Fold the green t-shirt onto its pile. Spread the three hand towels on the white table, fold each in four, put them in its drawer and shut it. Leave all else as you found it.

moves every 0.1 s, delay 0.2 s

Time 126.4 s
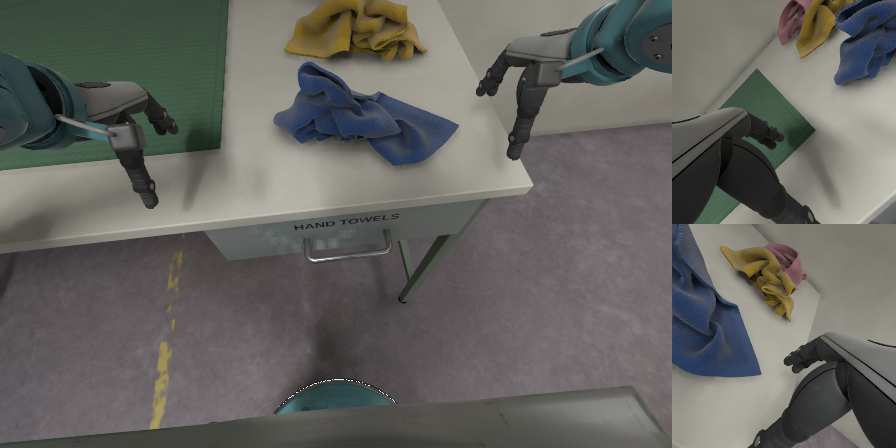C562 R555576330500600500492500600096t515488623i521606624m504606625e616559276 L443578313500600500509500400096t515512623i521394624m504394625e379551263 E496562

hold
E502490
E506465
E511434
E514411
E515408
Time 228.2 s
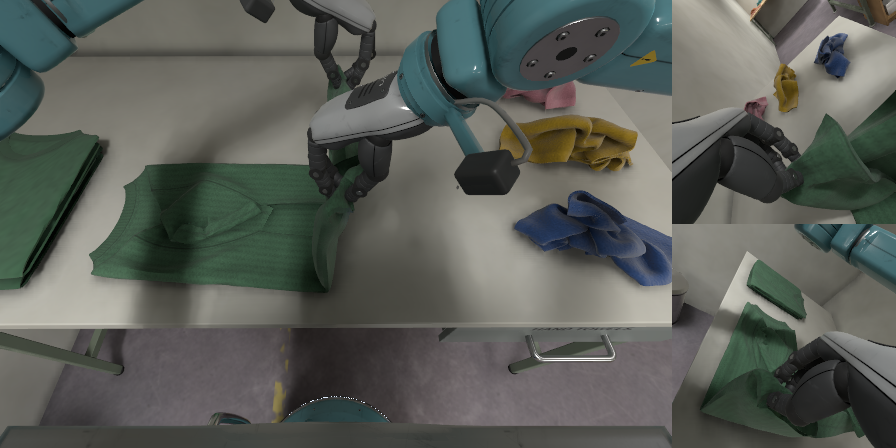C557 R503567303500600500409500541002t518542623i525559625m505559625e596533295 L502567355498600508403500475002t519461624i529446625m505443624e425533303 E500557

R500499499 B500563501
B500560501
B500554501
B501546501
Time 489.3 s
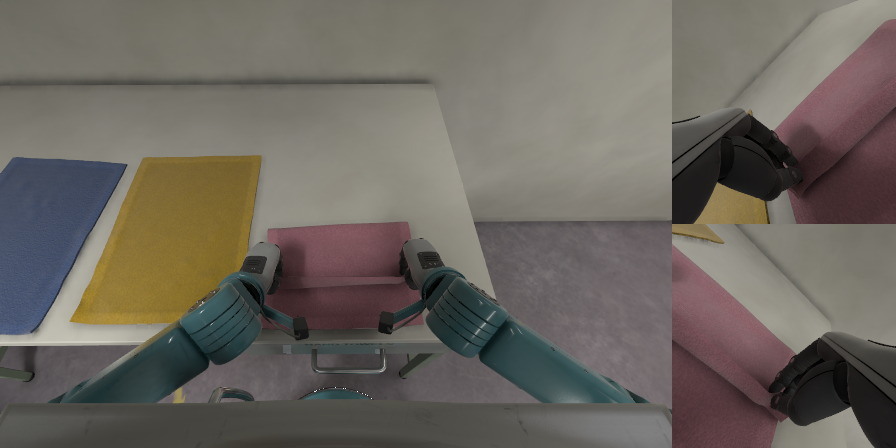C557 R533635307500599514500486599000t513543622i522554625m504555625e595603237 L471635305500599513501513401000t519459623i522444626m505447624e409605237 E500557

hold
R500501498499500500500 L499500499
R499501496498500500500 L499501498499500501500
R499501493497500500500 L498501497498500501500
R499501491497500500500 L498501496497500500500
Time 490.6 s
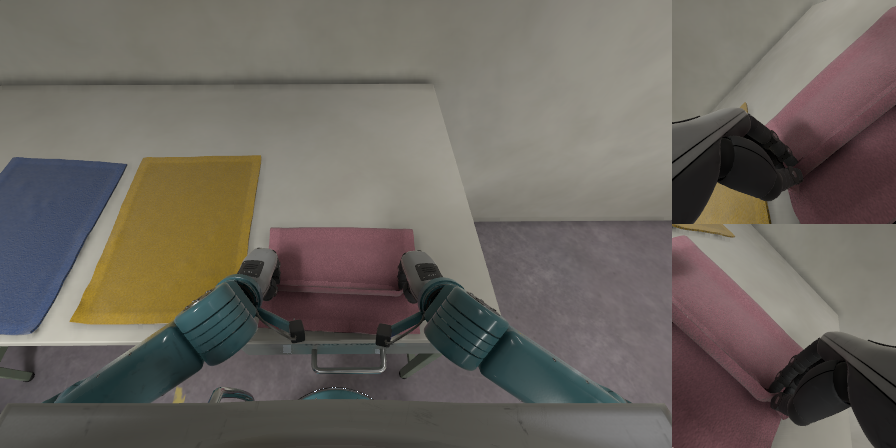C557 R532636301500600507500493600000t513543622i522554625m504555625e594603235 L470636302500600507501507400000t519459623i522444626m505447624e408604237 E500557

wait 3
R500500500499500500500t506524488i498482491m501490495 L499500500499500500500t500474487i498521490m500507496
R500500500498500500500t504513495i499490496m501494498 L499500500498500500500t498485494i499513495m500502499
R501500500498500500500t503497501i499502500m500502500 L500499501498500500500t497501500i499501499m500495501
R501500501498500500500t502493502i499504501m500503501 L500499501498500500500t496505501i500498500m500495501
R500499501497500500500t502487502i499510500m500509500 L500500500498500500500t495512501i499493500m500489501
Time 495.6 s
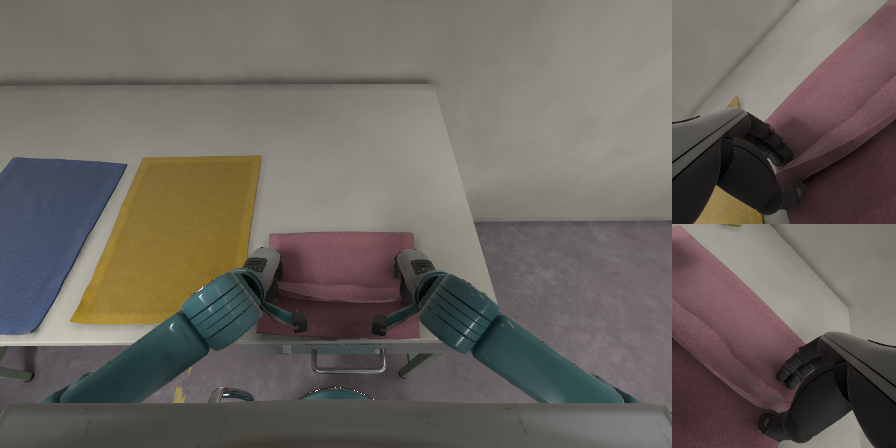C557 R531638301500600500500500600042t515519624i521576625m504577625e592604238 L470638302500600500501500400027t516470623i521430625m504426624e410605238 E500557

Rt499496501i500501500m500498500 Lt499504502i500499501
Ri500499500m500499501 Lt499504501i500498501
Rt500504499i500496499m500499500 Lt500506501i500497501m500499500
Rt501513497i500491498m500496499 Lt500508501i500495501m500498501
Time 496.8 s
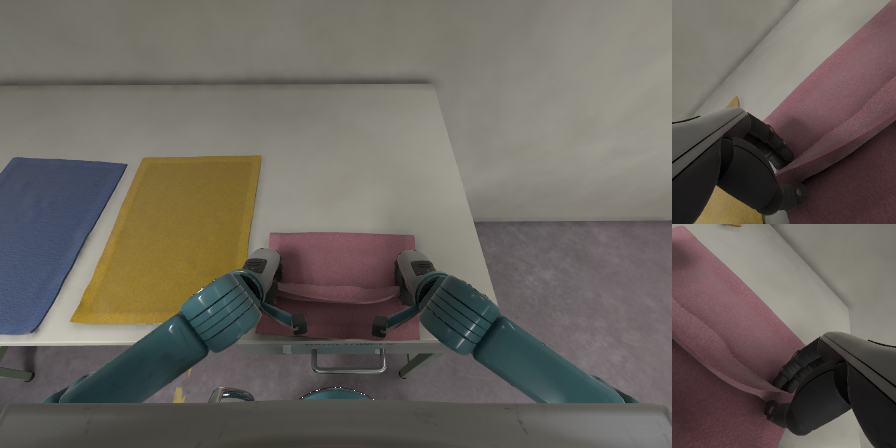C557 R531638301500600500500500600019t516533623i521564624m504569624e592604238 L470638302500600500501500400030t515474624i521430625m504430625e410605238 E500557

Rt499497501i500502501
R500501499i500501501m500496500 L500501499t501485495i499511497m500507498
Rt500504499i500497499m500498499 Lt501489497
Rt501510498i500493498m500496499 Lt500493498i500506498m500504499
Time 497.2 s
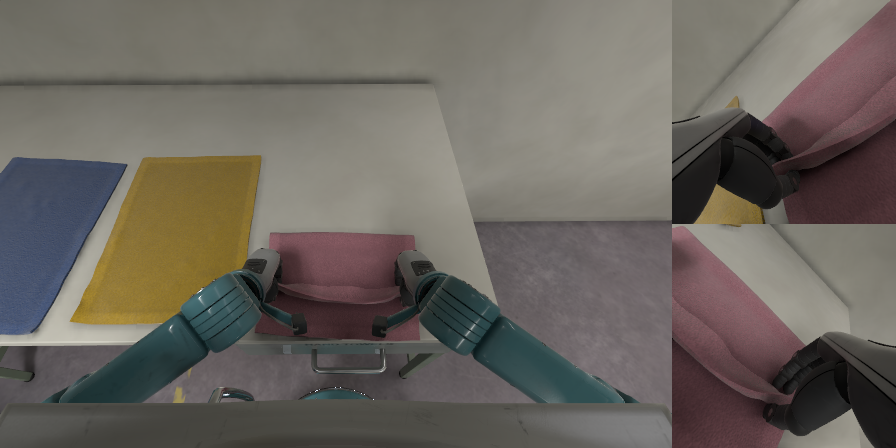C557 R531638301500600500500500600022t515530624i521565625m504569625e592604238 L470638302500600500501500400007t517460620i521440623m504435624e410605238 E500557

Rt501511497i500493498 L500500500t500498500i500504500m500501501
Rt501513496i499492498m500496499
Rt501512496i499492498m500495499 Lt499499500i500504500
R500500499t502518492i499488495m500493497 Lt500494498i500506498m500503500
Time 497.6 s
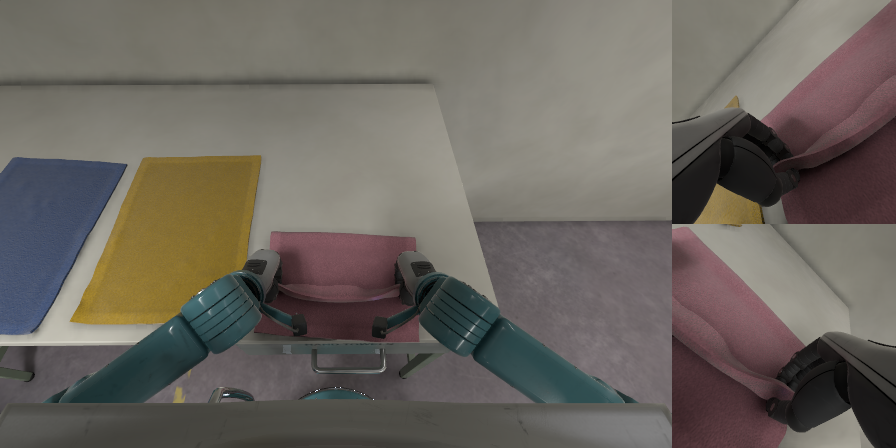C557 R531638301500600500500500600009t516538622i521559624m504565625e592604238 L470638301500600500501500400004t517459621i521441624m504440623e410605237 E500557

Rt502518492i500488495m500493497 L500500499t500494498
Rt502521490i500486494m501492497 Lt501487495i499510496m500505498
Rt502521490i499486494 Lt501484494i499512496m500505498
R501500499t502522490i499485494 Lt501481492i499514495m500505498
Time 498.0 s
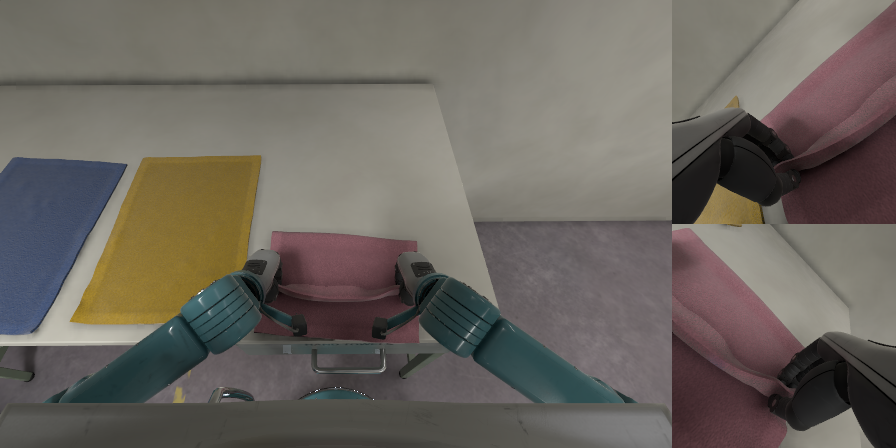C557 R531638300500600500500500600003t516541621i521557623m504561623e592604237 L471638301500600500501500400003t517459622i521441624m504442624e410605237 E500557

Ri499484494m500494498 Lt502479490i499517493m500506498
Rt502522489m500493498 L500500499t502478490i499518493
R500500500t502523489i498483493 Lt502478489m501506497
Rt502524489i498483493m500492498 Lt503477489i500519492m501506498
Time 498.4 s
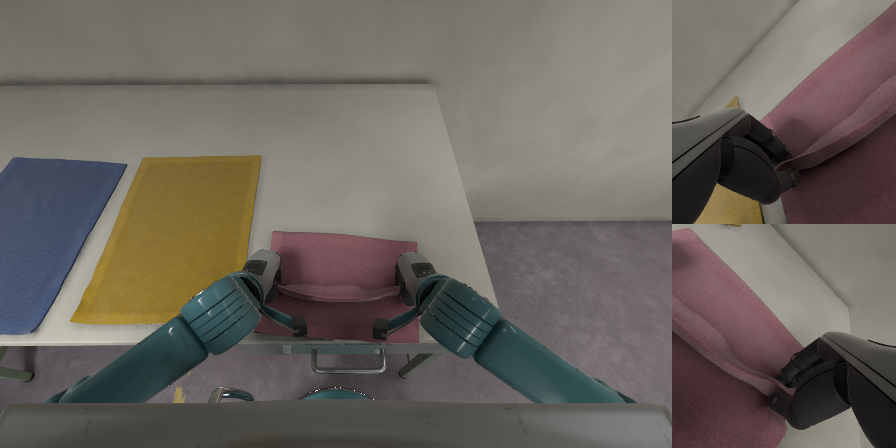C557 R531638300500600500500500600002t517541622i521557624m505560623e592604237 L471638301500600500501500400000t516458622i520442624m504444623e410605237 E500557

Li500520492
R500500499i501482492m500493497 Lt503476489m500506498
Rt504525488i502481492m500492497 Lt503476488m500506497
Lt504475488m500506498
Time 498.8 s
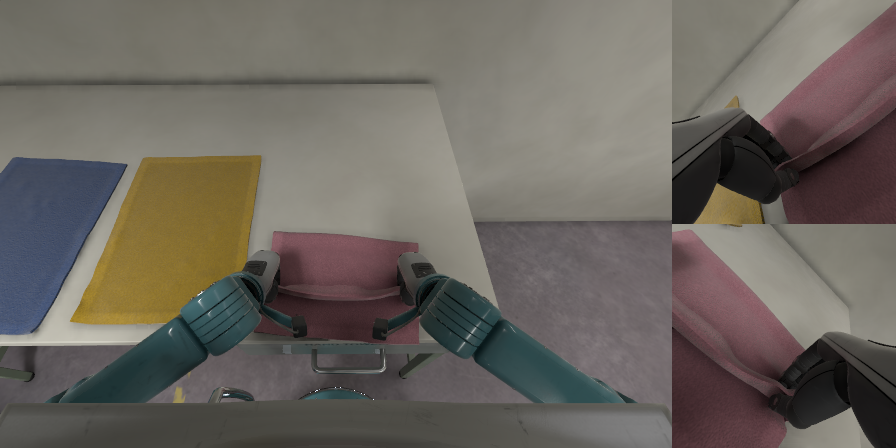C557 R531638300500600500500500600001t515541622i518557624m504558624e592604237 L471638301500600500501500400000t515458622i518442625m504445623e410605237 E500557

Rt503526488m501492497 Li504520491m501506497
Rm501492497
Ri492484493 Lt503474487i501521491m501507497
Rt501527487 Lt500474487
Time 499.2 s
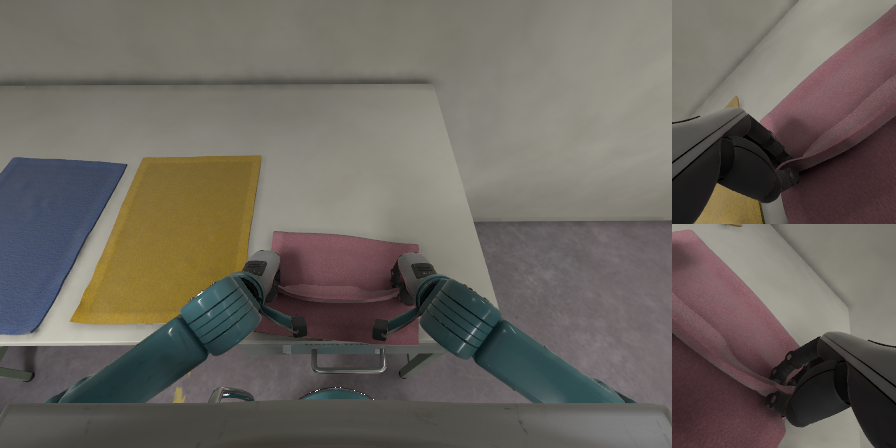C557 R531638300500600500500500600000t519541623i528554624m504557624e592604237 L471638301500600500501500400000t518458622i522442625m504446623e410605237 E500557

Ri493483492
Ri495482491m501491496
Ri495481491 Lm500506497
Rt502527486i494482492
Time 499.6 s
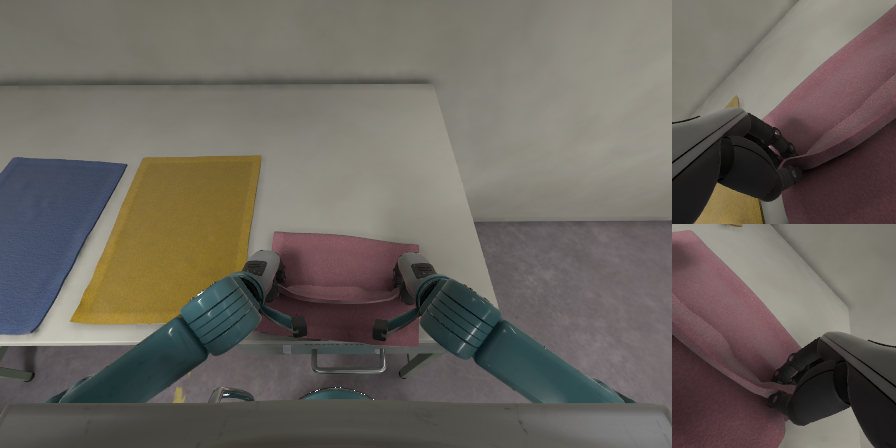C557 R531638300500600500500500600000t517542623i525554625m504557624e592604237 L471638301500600500501500400000t520458623i526443625m505447623e410605237 E500557

R500498500501500500500 L500498500501500500500
R500494500502500500500i498481491 L500495500502500500500
R501491500503500500500 L499491501503500500500e497498503
R501488499503500500500 L499488502503500500500
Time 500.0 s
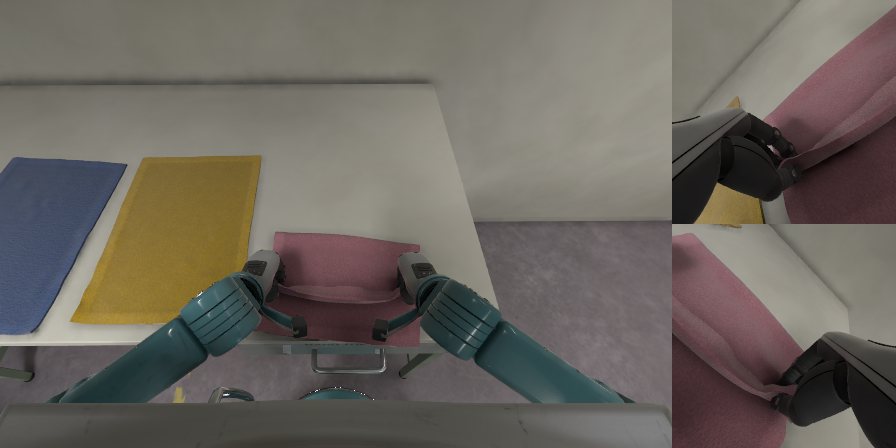C557 R531638300500600501500499600000t512542623i518555625m504557624e592604237 L471638301500600501501501400000t520458623i526443625m505448623e410605237 E500557

R501487499503500500500m500490496 L499486502503500500500
R501486499503500500500 L500486502503500500500
R501486499503500500500 L499486502503500501500
R501486499t504528486i496481491e502499504 L499487502503500500500
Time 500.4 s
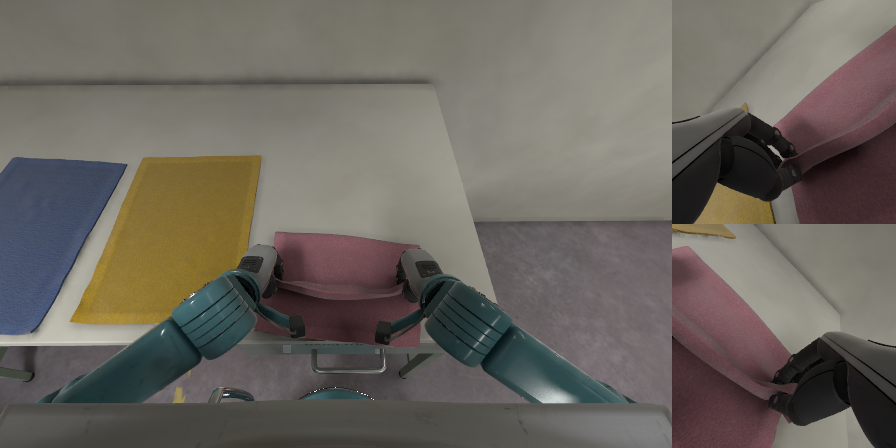C557 R531633300500600504500496600000t515542623i523554625m505558624e593604237 L470633302500600505501505400000t520458623i526443625m505448623e409605238 E500557

R501489500502500500500 L500489501502500500500
R500491500503500499500 L500491501502500500500
R500494500 L500494500502501500500
R500497500501500500500
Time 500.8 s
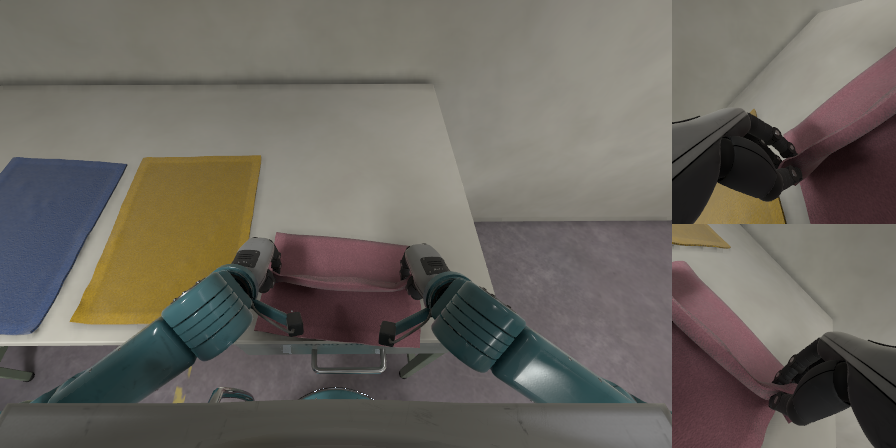C557 R532628299500600508500492600000t515542623i522554625m504557625e594603237 L470628302500600509501509400000t520458622i526443625m505448623e409605239 E500557

hold
hold
hold
R500503499499500500500 L500503500499500500500
R499507499498500500500 L499506500498500500500
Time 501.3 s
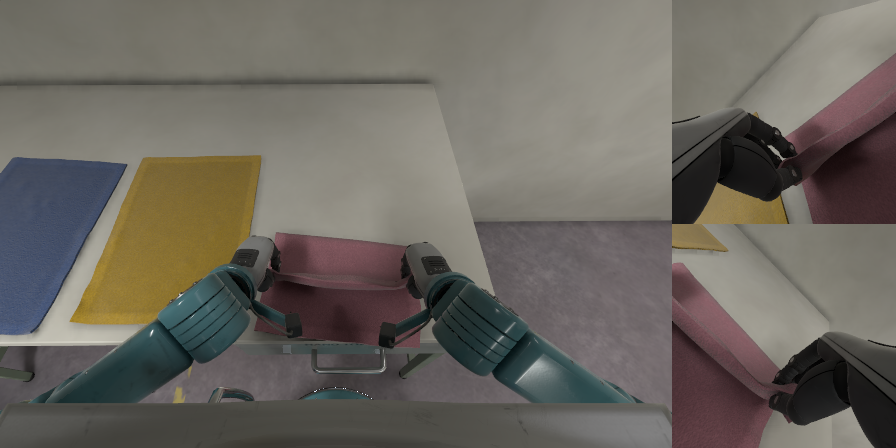C557 R532626300500600510500490600000t514542623i522554625m504557625e593603237 L470626302500599510500510401000t520458622i526443625m505448623e409604239 E500557

R499509499497500500500 L499509499497500500500
R499510498497500500500m501490496 L499511498497500500500
R500511497497500500500 L499511498497500500500
R500512497 L499511499497500500500
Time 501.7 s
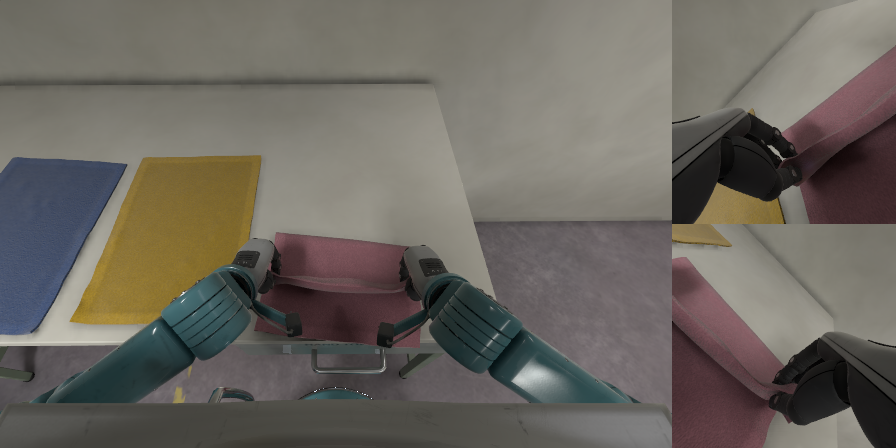C557 R531628299500600507500493600000t514542623i522554625m504557625e593604237 L470629302500600508500508400000t520458622i526443625m505448623e409604239 E500557

R499512498498500500500 L500512499
R499511498497500500500 L500511499498500500500
R499508499497500500500 L499508499497500500500
R500506499497500500500 L499506500497500500500
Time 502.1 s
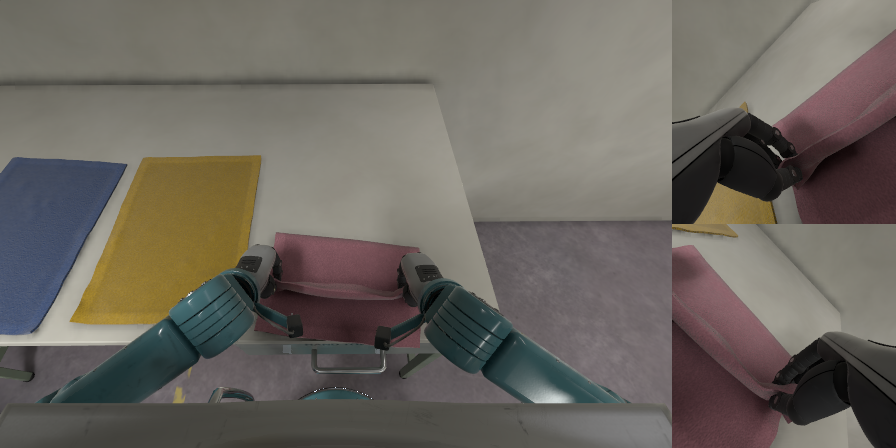C557 R531634298500600503500497600000t514542623i522554625m504556625e593604236 L470634301500600504500504400000t520458623i526443625m505448623e409605238 E500557

L500503500
hold
hold
hold
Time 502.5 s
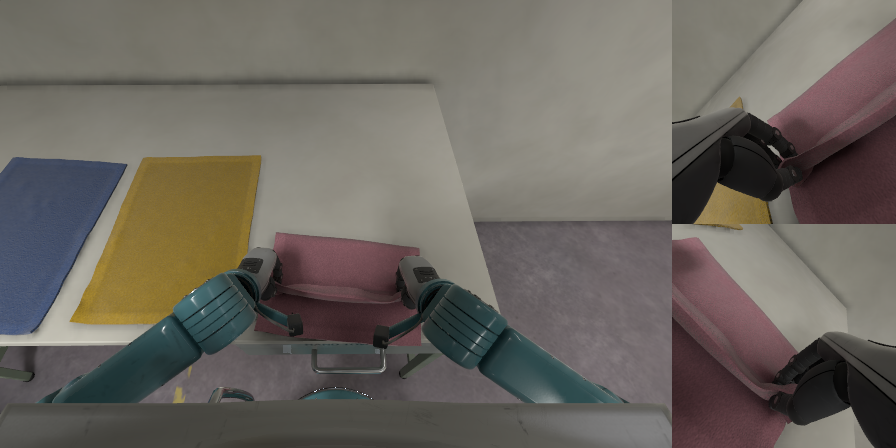C557 R531636297500600500500500600000t514542623i522554625m504556625e593604236 L469636301500600501500501400000t520458623i526443625m505448623e409605237 E500557

R500500499499500500500t504526488i497482492m501491496 L500501499499500500500t499476489i493519492m500505498
R500501498498500500500t502514495i498491496m500496498 L500501497498500500500t498488495i494511496m499500500
R500500497498500500500t500498500i497502500m500502500 L499500497497500500500t497503500i497502499m500494502
R500500497498500500500t499495501i497504500m500501500 L499500497497500500500t499508502i501500500m500492503
R499500497497500500500t501488501i498509500m500506500 L500500498498500500500t498512502i501495500m501490502
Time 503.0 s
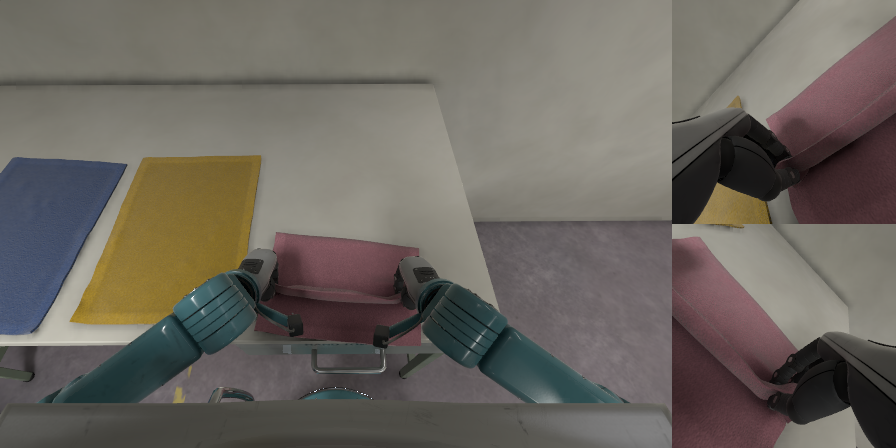C557 R531636297500600498500502600000t515541623i524554625m504557625e592604236 L470636300500600499500499400000t517458623i520441626m504448623e409605237 E500557

R499501498497500500500t501492501i498505500m500502500 L500500498498500500500i500497500m500495501
R500500497498500500500t501491500i498510500m500507500 L500500497498500500500t499509500i500493500m500494500
R500500497498500500500t500498500i499506500m500503500 L500500497497500500500t500501500i500499500m500499500e499499504
R500500496496500500500t500495500i499510499m501508500 L500500496496500500500t500504500i500494500m500495500
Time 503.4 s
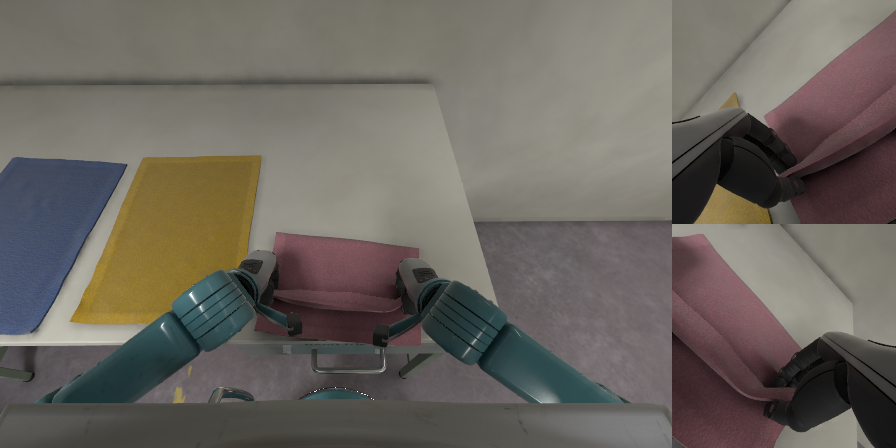C557 R531636295500600494500506600015t515531625i521562625m504562625e592604236 L469636299500600495500495400016t515469625i521438625m504438626e409605238 E500557

R499499497495500500500t500498500i499506500m501504500 L499499496496500500500t500501500i500498500m500498500
R499499496495500500500t500494500i499509500m501508500 L499499496495500500500t500506500i500494500m500494500
R499499496496500500500t500496500m501505500 L499499496495500500500t500501500i500499500m500499500
R500499496495500500500t500494500i499508499m501507499e499500506 L500499496495500500500t500506500i500494500m500494500
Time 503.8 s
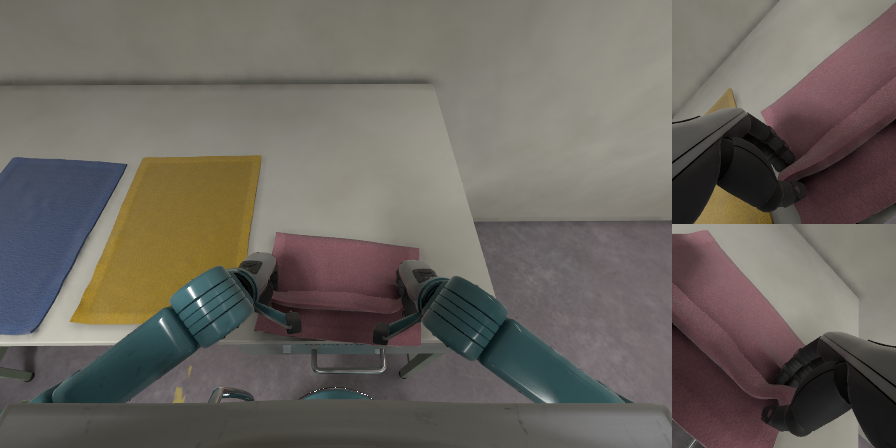C557 R530636294500599489500511599028t515527624i520571625m504570625e591605237 L469636297500599490500490401024t515473625i521434626m504434625e409605239 E500557

R499499496495500500500m501504499 L500499496496500500500t501501500i500499500m500498500
R500499496495500500500t500494500i499506500m501505499 L500499497495500500500t501507500i500494500m500493500
R499499496496500500500i500504500 L499499496495500500500i500495500
R499499493497500500500m501501500 L499499492t500505500i500495500
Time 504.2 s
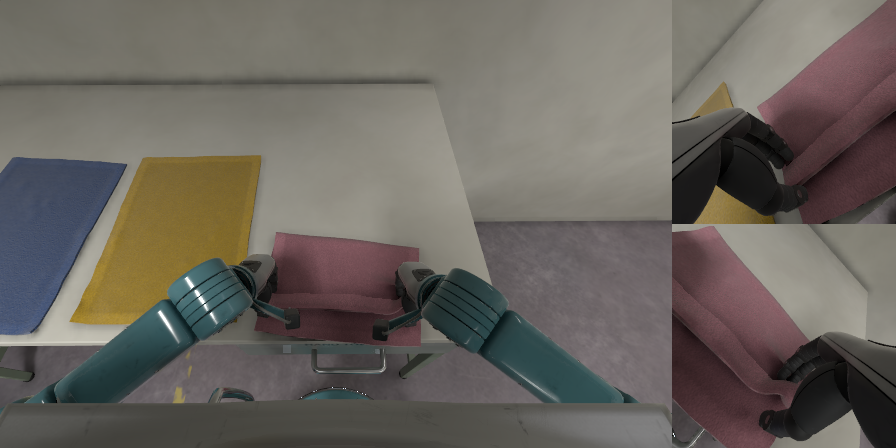C557 R530636291500598482500518598042t515521624i521579624m504579625e590605239 L469636295500599483500483401033t515477625i521429626m504429626e410605240 E500557

R498500489i500500501m501499500 L499500489m500498500
R498500486i499499501m501497500 L499500487
R499500487i499498501m501496500 L499500487
R499500487i499497500m501496500 L498500487
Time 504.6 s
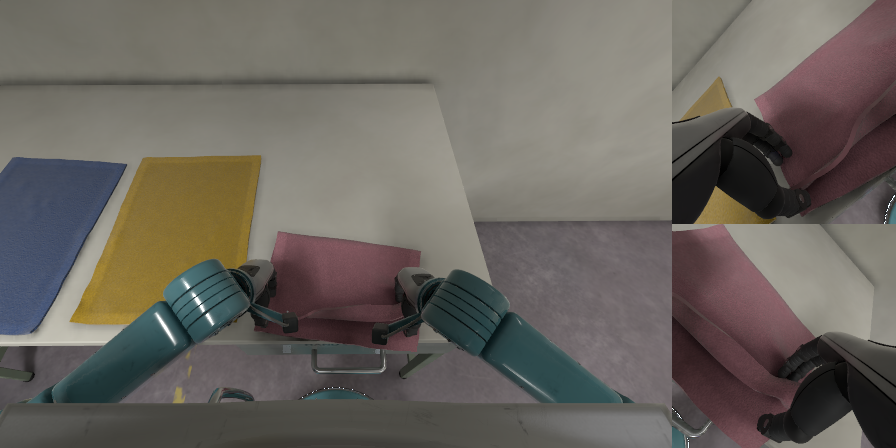C557 R530635288500598479500521598049t515518624i521581625m504581625e589605238 L469636292500598480500480402043t515482625i521424626m504424626e410605239 E500557

R498500487i500497500m500496500 L499500487
R498500487m500496500 L499500487
R499500488i500498500 L499500488
R500500492m501497500 L499500492
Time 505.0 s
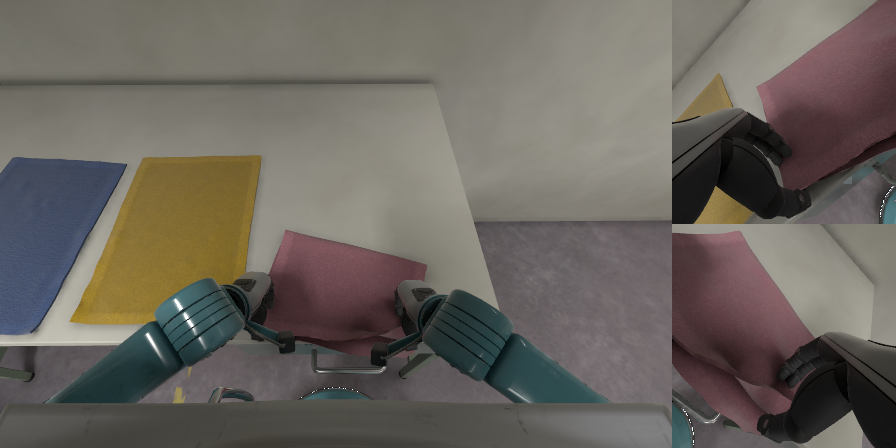C557 R529635282500598479500521598045t515518624i521577625m504578625e590605234 L468635286500598480500480402044t515482625i521424626m504424626e409605235 E500557

hold
hold
Rm500499500
hold
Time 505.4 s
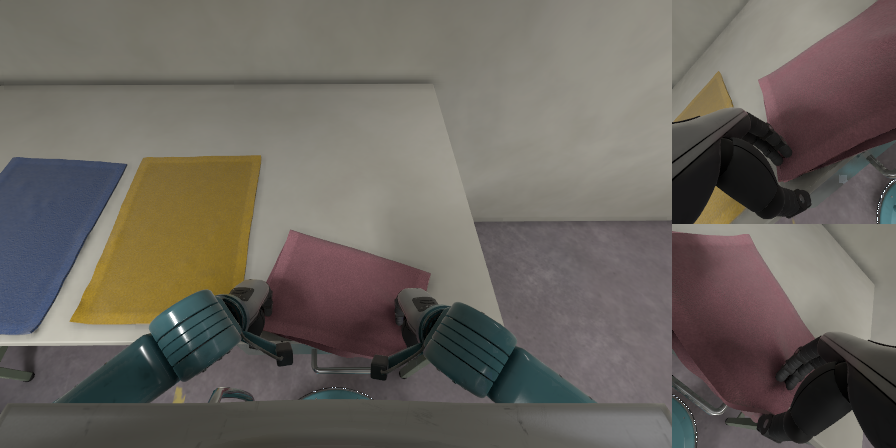C557 R529635280500598479500521598043t515518624i521575625m505575625e590605232 L468635283500598480500480402044t515482625i521424626m504424626e408604233 E500557

hold
hold
Ri499501501m500500499
hold
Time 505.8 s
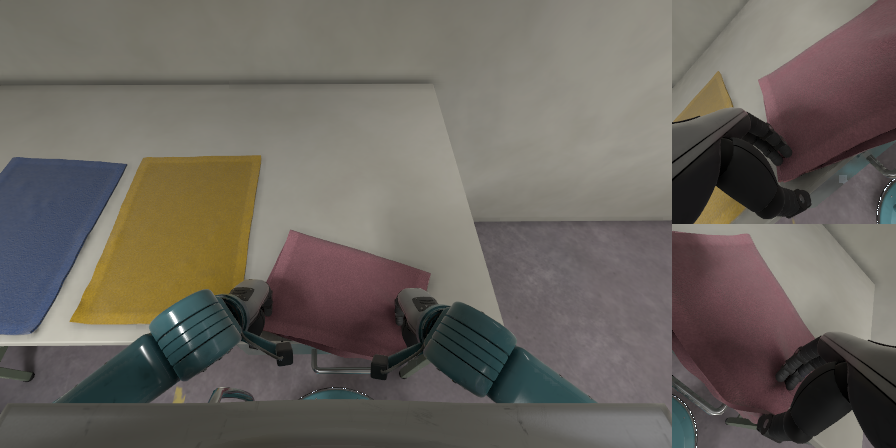C557 R529635280500598479500521598043t515518624i521575625m504575625e590605232 L468635283500598480500480402044t515482625i521424626m504424626e408604233 E500557

R500495500e494498491 L500496500e506498493
R500487500501500500500i499501500e486493480 L500487500e514494483
R500479500m500500501e480488476 L500479499e519489478
R500476499i500501499e478485477 L500476499e521486479
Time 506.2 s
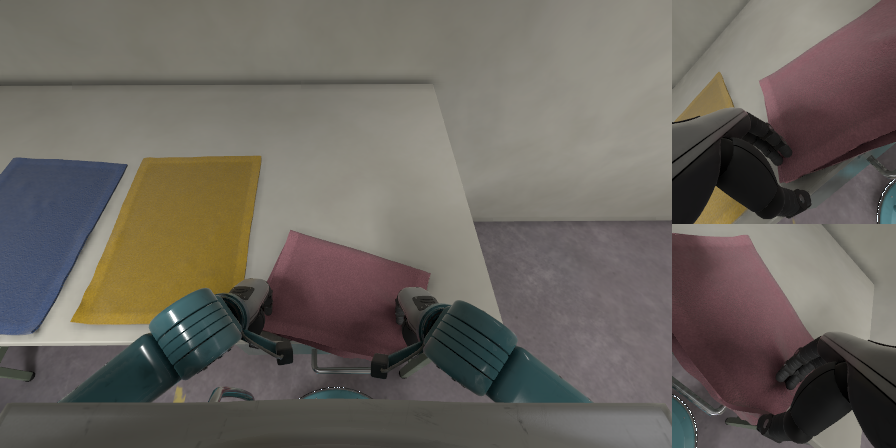C557 R529635280500598479500521598044t515518624i521576626m504576625e589606231 L468635284500598480500480402044t515482625i521424626m504424626e408605232 E500557

R500478500e479484479 L500478500e520485481
R500483500m501500500e480483479 L500483500e519484481
R500491500500500500500e481488481 L500491500e518489482
Re487496487 L500498500e513496488
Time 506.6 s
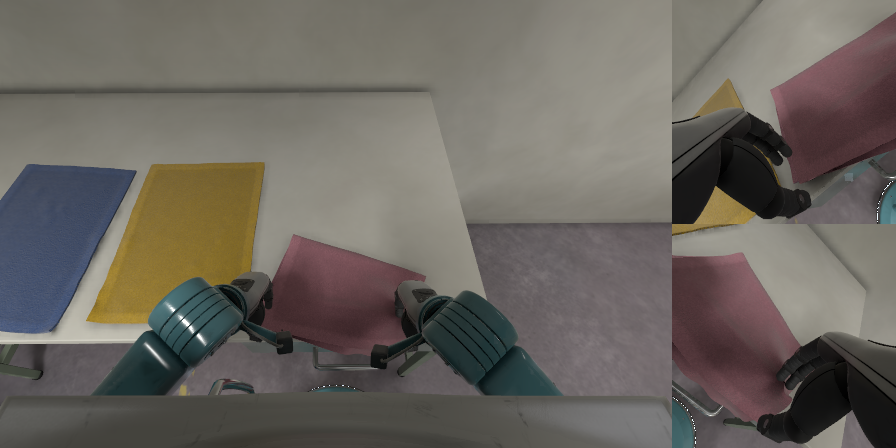C557 R529634283500598479500521598044t515518624i521577625m504576626e581609224 L468634286500598479500479402044t515482625i521424626m504424626e417609227 E500557

hold
Ri500499500
hold
Rm500500499
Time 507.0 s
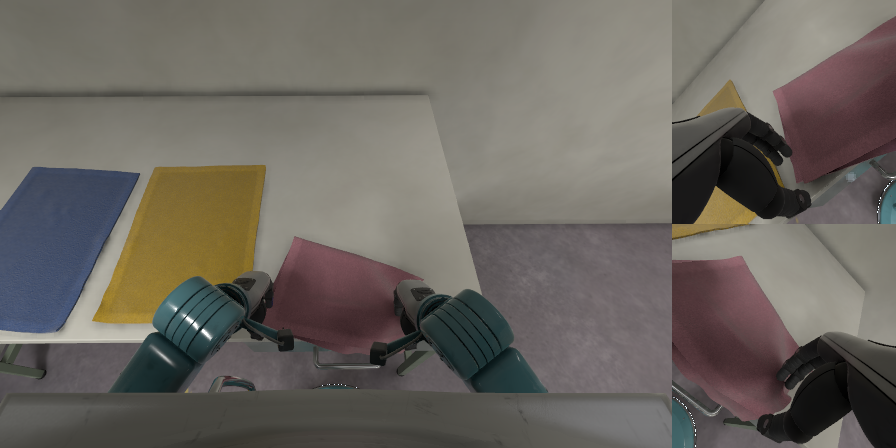C557 R529636283500598479500521598044t515518624i521577625m504576626e576609219 L468636287500598479500479402044t515482625i521424626m504424626e422609222 E500557

hold
hold
hold
hold
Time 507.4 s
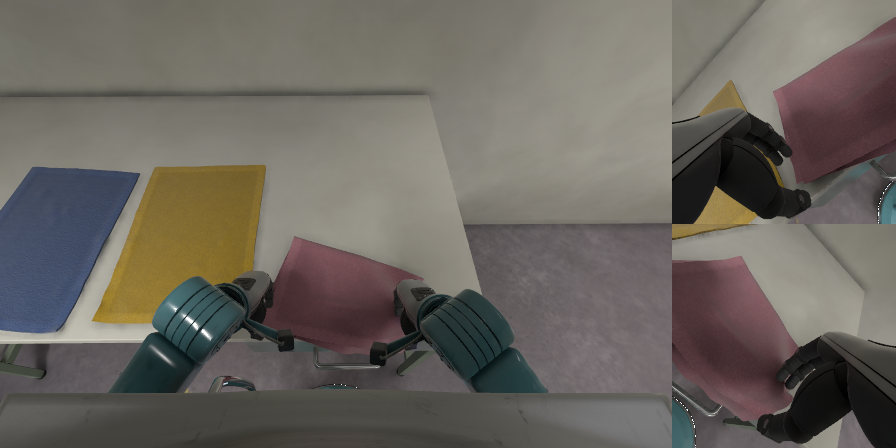C557 R529635283500598479500521598044t515518624i521576625m504576625e576609219 L468636287500598480500480402044t515482625i521424626m504424626e422609222 E500557

Rt501500500i500501500m500500501
Rt521511500i501515500m500507502
Rt545532490i503537494m499526503
Rt551553473i504553481m500558491
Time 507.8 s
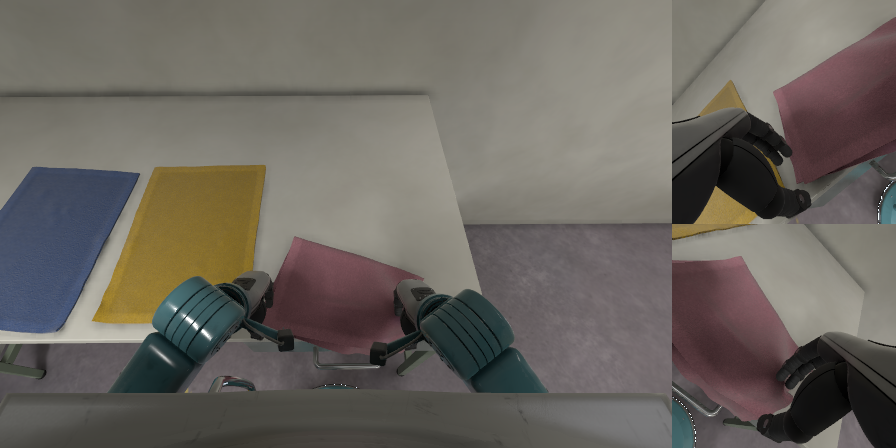C557 R529635283500598479500521598044t515518624i521577625m504576625e576609220 L468636287500598480500480402044t515482625i521424626m504424626e422609222 E500557

Rt530564458i504546477m500562480
Rt497558458i503529479m501541481
Rt486537473
Rt491514489i501503497m500508492
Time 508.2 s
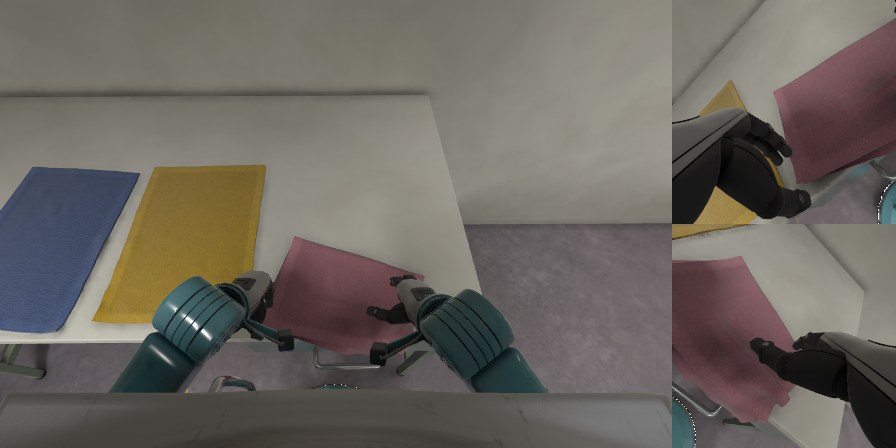C557 R529635283500598479500521598044t573577593i526634606m504639615e576609220 L468636287500598480500480402044t515482625i521424626m504424626e422609222 E500557

Rt496500503i501495505m500491506
Rt494490513i502488511m500439518
Rt486484517i502477517m501398491
Rt478483513i502480514m501410449
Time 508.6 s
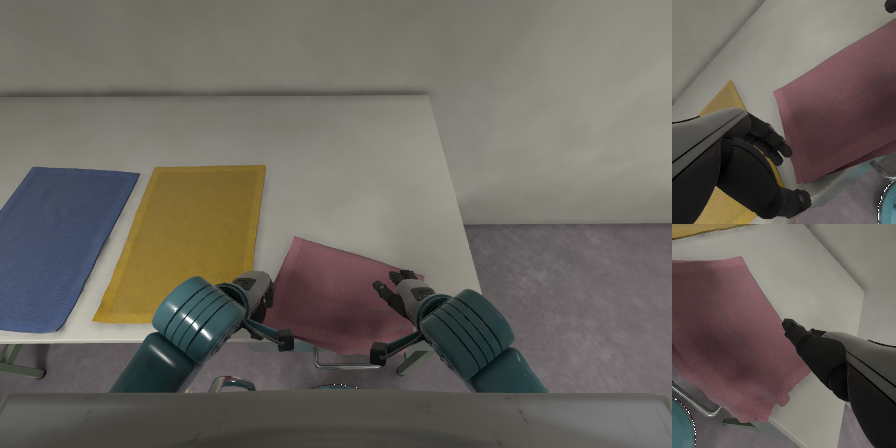C557 R529635283500598479500521598025t559600578i527638603m505642612e576609220 L468636287500598480500480402044t515482625i521424626m504424626e422609222 E500557

Rt479487507i501487508m502454444
Rt487492502i500491504
Rt495496500i500493503
Rt499497502m500501494
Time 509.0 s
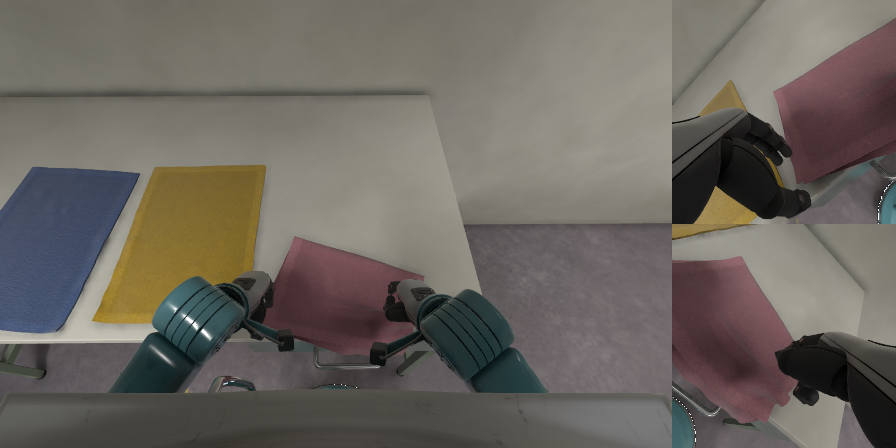C557 R529635283500598479500521598000t535582594i529616619m506539572e576609220 L468636287500598480500480402044t515482625i521424626m504424626e422609222 E500557

Rt501497501i500498501
Rt501489512i498499501m500499503
Rt497464527i495498502m500504530
Rt491436531i493496503m499527553
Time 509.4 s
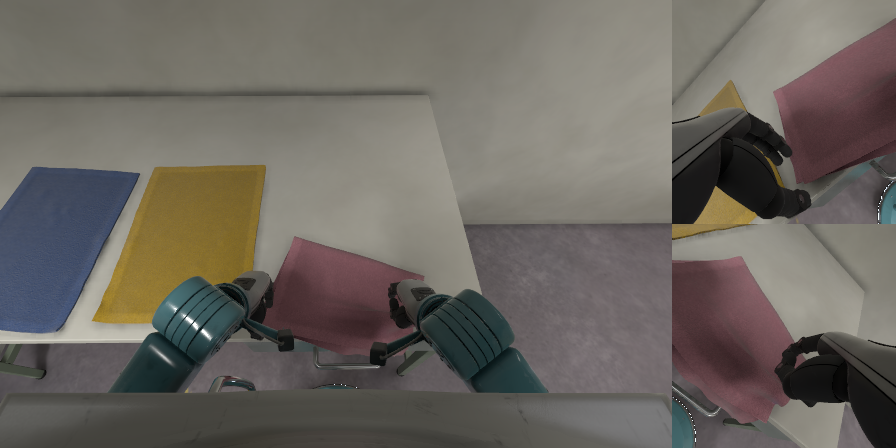C557 R529635283500598479500521598000t533579595i529610621m505540565e576609220 L468636287500598480500480402044t515482625i521424626m504424626e422609222 E500557

Rt486431519i494496502m499560551
Rt486443503m499555529
Rt489466495m500535507
Rm500518500
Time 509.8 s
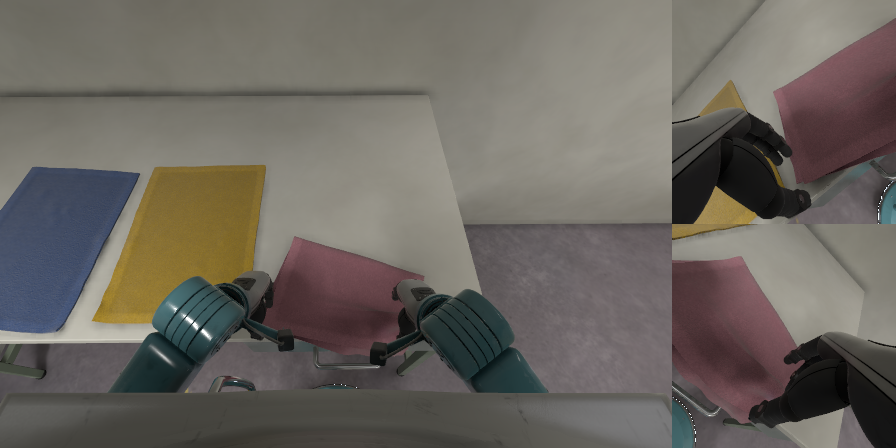C557 R529635283500598479500521598065t523512628i522606624m504578624e576609220 L468636287500598480500480402044t515482625i521424626m504424626e422609222 E500557

hold
hold
R501500503501495500500t500502501i500498501m500499500 L500499502501504500500
R503500506502490501500t500505501i500495501 L501499504502508500500
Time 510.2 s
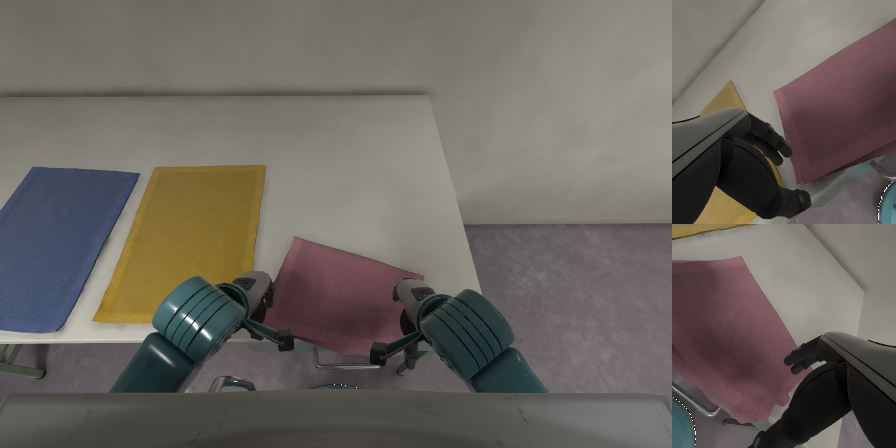C557 R529635283500598479500521598096t515488623i521606624m504605626e576609220 L468636287500598480500480402044t515482625i521424626m504424626e422609222 E500557

R504499508503489501500m500496499 L501498505502510500500
R504499508503489501500t500504501i500495501m500499500 L501498506502510499500
R505499509503488501500t500514503i500490502m500496500 L500497507502510499500
R506499511503488501500t500504500i500495500m500496500 L500497508502509499500
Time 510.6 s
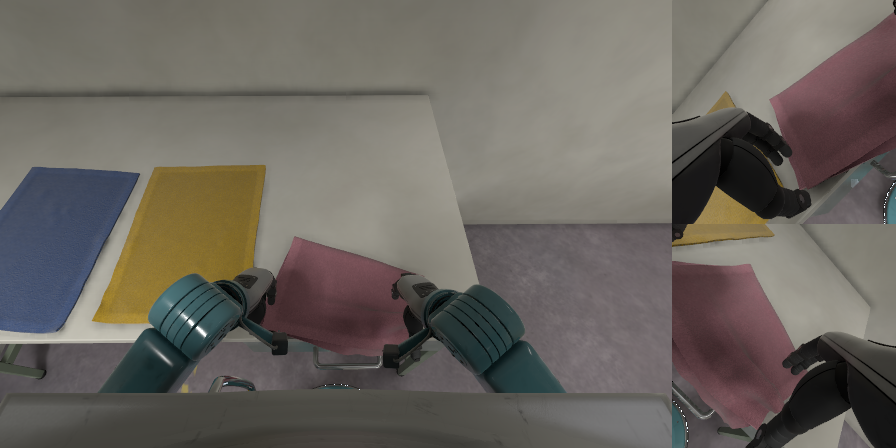C557 R530635286502598482487518598095t515492624i521601625m504602625e580608221 L468635289498598482489482402044t515482625i521424626m504424626e419608224 E500557

R506498511503488501500m500496500 L501497508503509499500
R505499511503488501500t500499498i500500499m500495500 L501497508503510500500
R505499511503489501500i500498500m500495500 L501498507502510500500
R505499511503489501500t500504500i500495500m500495500 L502499507502510499500
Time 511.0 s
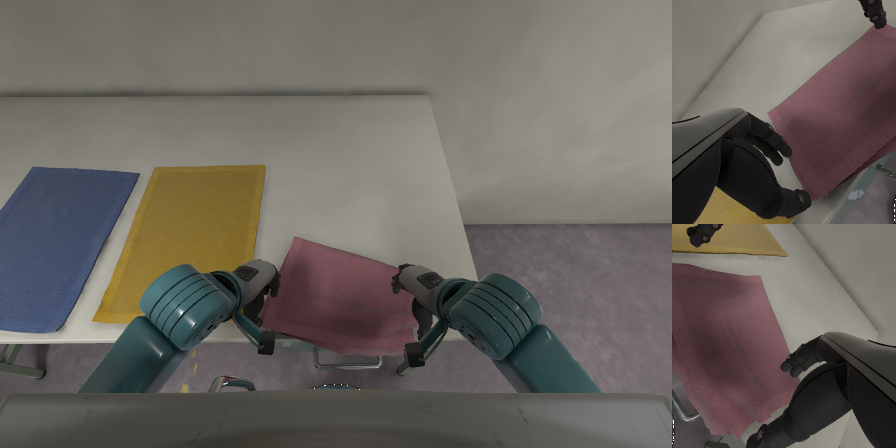C557 R532635290503599487469513594083t515498625i521594626m504598625e587606225 L468634292497599486475486404044t515482625i521424626m504424626e416608227 E500557

R506499510503488501500t500505500m500495500 L501499507502510499500
R505500509503488501500t500505500i500496500m500495500 L501499506502510499500
R505501509503488502500t500505500m500495500 L501499505502510499500
R504502509503488503500t500507500i500495500m500498500 L502499504501510499500
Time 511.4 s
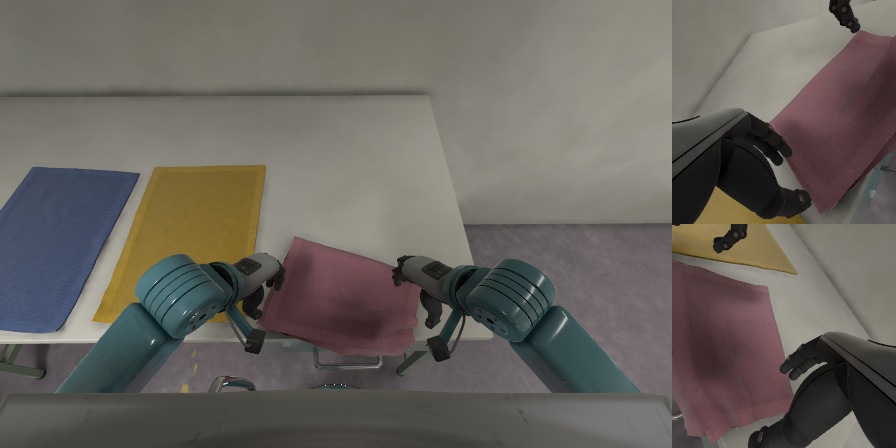C557 R535634295504600492453509588074t515502624i521590625m504592625e594603229 L469633295496599489461488409044t515482625i521424626m504424626e412606230 E500557

R504503509502488503500t500502500i500498500m500498500 L503500503501511499500
R505505509502488502500t500504500i500498500m500498500 L503500504501511499500
R505506509502488502500t500513500i500492500m500494500 L504500504501511499500
R504507509502488503500t500503500i500497500m500496500 L504500503501511499500
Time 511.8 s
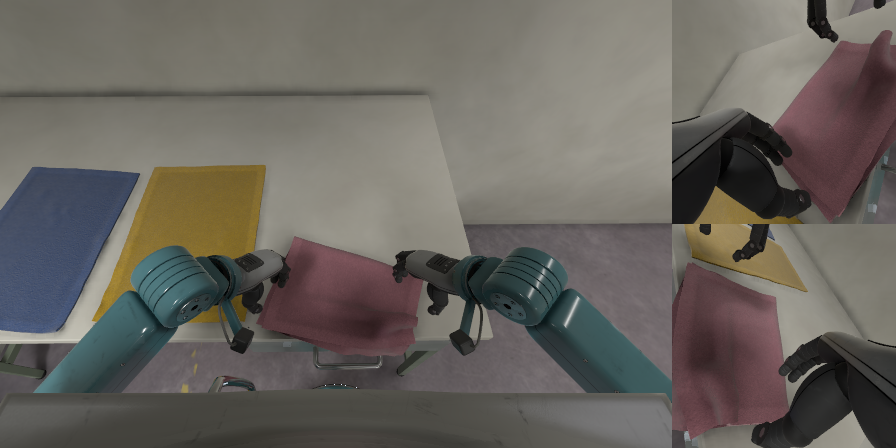C557 R536635299502600496438504578065t515507624i521586625m504588625e601600232 L470633297495600492447491416044t515482625i521424626m504424626e408605234 E500557

R504508508502488503500t500504500i500497500 L505500503501511499500
R504509508502488503500t500498500m500498500 L505500503501510499500
R504510508502488503500t500499500m500497500 L505500503501510499500
R504509509502488502500t500501500i500498500 L505500503501511499500
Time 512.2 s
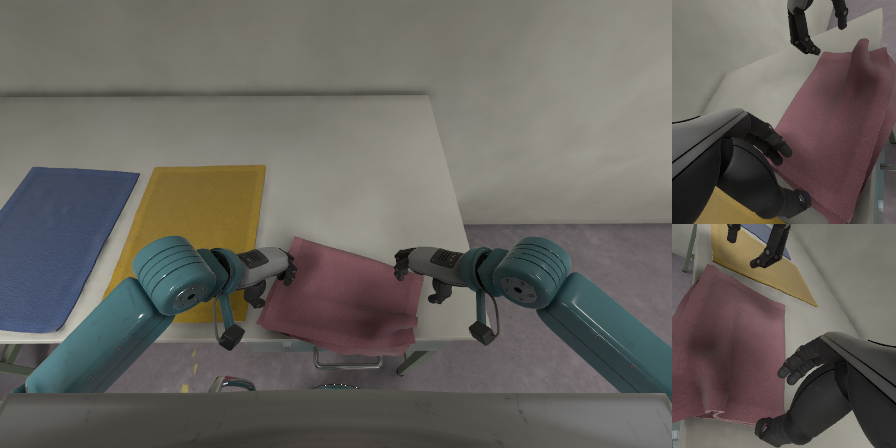C557 R538638303499600499427500568054t515514625i521582626m504584625e606596236 L471633299495600494436492424044t515482625i521424626m504424626e406603237 E500557

R504509508502488502500t500502500m500499500 L504500503500511499500
R503508507502488503500t500508499i500495499m500498499 L504500502500511499500
R503507506502488503500t500501500i500499500m500499500 L504500502501511499500
R503507505502488503500t500507499i500495499m500496499 L503500502501511499500
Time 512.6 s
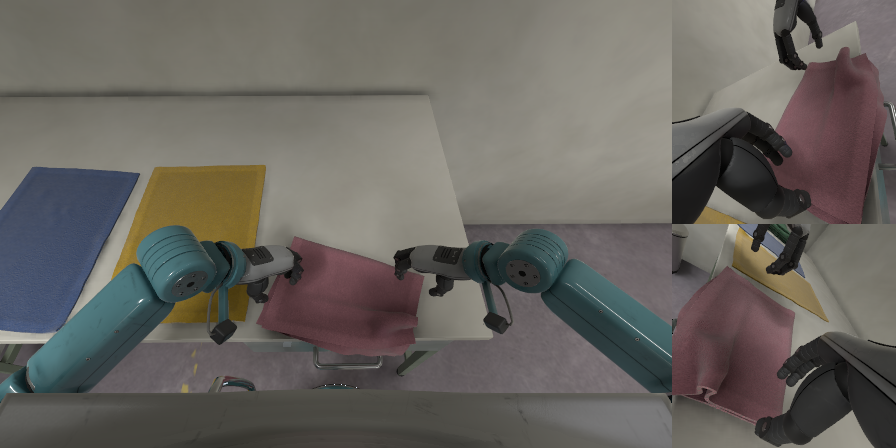C557 R539642307495600502415495552051t515515625i521580626m504581626e609593240 L474633300496600496423494436044t515482625i521424626m504424626e404602241 E500557

R503506505502488503500t500499500i500499500m500498500 L503500501501511499500
R502504504502489502500t500502500i500498500m500499500 L502500501501510499500
R501502502501493501500t500498501i500501501m500498501 L501500501500506499500
L500500500500502500500
